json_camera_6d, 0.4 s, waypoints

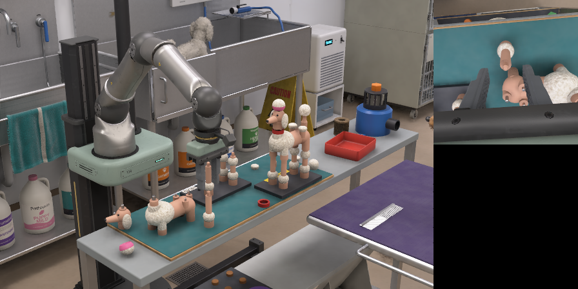R -22 99 1703, 1 93 37, -70 27 -66, 42. Base. Camera 867, -1 -93 -37
{"arm": {"position": [-0.022, 0.099, 1.703], "rotation": [0.715, 0.249, -0.653, -0.699, 0.273, -0.661], "gripper": 0.042}, "base": [0.000, 0.000, 0.000]}

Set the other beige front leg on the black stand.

{"arm": {"position": [-0.022, 0.163, 1.727], "rotation": [0.715, 0.248, -0.653, -0.699, 0.272, -0.662], "gripper": 0.042}, "base": [0.000, 0.000, 0.000]}
